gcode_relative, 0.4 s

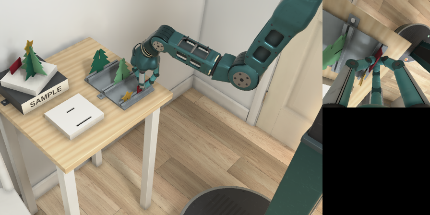R 491 93 44, 0 0 -100, -100 0 0, 0, tips 0 -10 152, 6 3 151, -5 3 152. Base. Camera -209 861 983, 44 -55 -71, -73 -68 7

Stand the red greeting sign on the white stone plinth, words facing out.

G91 G1 X-0.5 Y0.5 Z11.8 A0.0 B0.0 C0.0 S27.7
